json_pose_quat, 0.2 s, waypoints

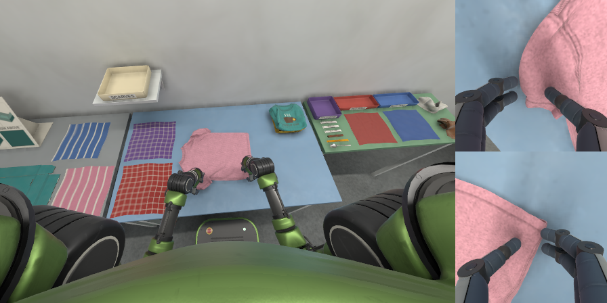R 399 -124 794, -2 -1 -100, -89 -45 3, 27, tips 0 -23 146, 12 21 146, -12 21 146. L 348 140 794, -2 1 -100, 89 -46 -2, 36, tips 0 27 145, 12 -26 147, -12 -26 147. Base. Camera 96 -3 1619, 48 -2 -88, -4 -100 0
{"right": {"position": [0.399, -0.124, 0.794], "rotation": [0.010, 0.850, -0.526, -0.008], "gripper": 0.027, "thumb": [0.000, -0.023, 0.146], "index": [0.012, 0.021, 0.146], "middle": [-0.012, 0.021, 0.146]}, "left": {"position": [0.348, 0.140, 0.794], "rotation": [0.010, -0.854, -0.520, 0.005], "gripper": 0.036, "thumb": [0.000, 0.027, 0.145], "index": [0.012, -0.026, 0.147], "middle": [-0.012, -0.026, 0.147]}, "base": [0.000, 0.000, 0.000]}

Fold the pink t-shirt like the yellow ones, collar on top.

{"right": {"position": [0.399, -0.124, 0.779], "rotation": [0.010, 0.851, -0.526, -0.007], "gripper": 0.026, "thumb": [0.000, -0.022, 0.145], "index": [0.012, 0.022, 0.146]}, "left": {"position": [0.348, 0.140, 0.778]}}
